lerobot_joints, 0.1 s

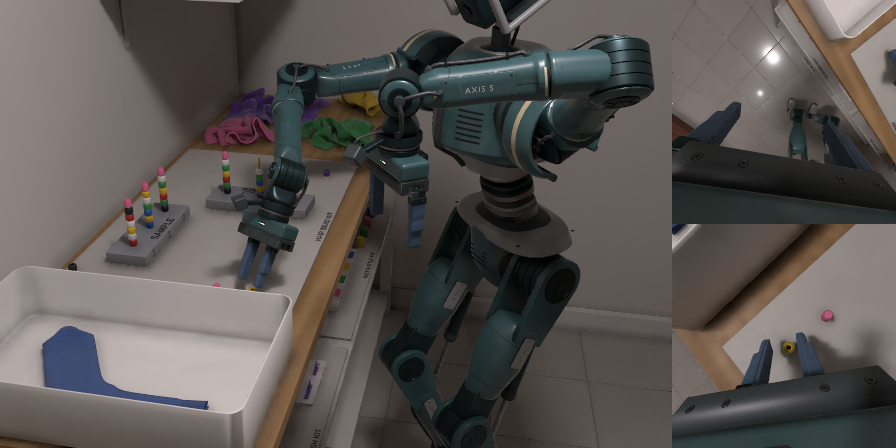R joints 88 13 -107 81 -116 52 57, 575 24 55, 46 22 -86, 41 -91 -1, 33. L joints -28 131 33 103 125 -80 32, 428 311 278, 0 0 -100, 0 -100 0, 110. Torso joints 430. Base. Camera 942 1213 805, -37 -81 -46, -91 41 1
{"right_j1.pos": 87.6, "right_j2.pos": 12.8, "right_j3.pos": -107.3, "right_j4.pos": 80.9, "right_j5.pos": -115.9, "right_j6.pos": 51.9, "right_j7.pos": 57.1, "right_grip.pos": 30, "left_j1.pos": -28.4, "left_j2.pos": 131.4, "left_j3.pos": 33.1, "left_j4.pos": 103.0, "left_j5.pos": 124.5, "left_j6.pos": -80.4, "left_j7.pos": 31.9, "left_grip.pos": 100, "t1.pos": 430.0, "forward.pos": 0.0, "left.pos": 0.0, "turn_left.pos": 0.0}

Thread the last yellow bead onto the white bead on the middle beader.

{"right_j1.pos": 86.6, "right_j2.pos": 12.2, "right_j3.pos": -107.7, "right_j4.pos": 79.6, "right_j5.pos": -116.3, "right_j6.pos": 51.4, "right_j7.pos": 56.6, "right_grip.pos": 30, "left_j1.pos": -28.4, "left_j2.pos": 131.5, "left_j3.pos": 33.1, "left_j4.pos": 102.9, "left_j5.pos": 124.5, "left_j6.pos": -80.4, "left_j7.pos": 31.8, "left_grip.pos": 100, "t1.pos": 430.0, "forward.pos": 0.0, "left.pos": 0.0, "turn_left.pos": 0.0}
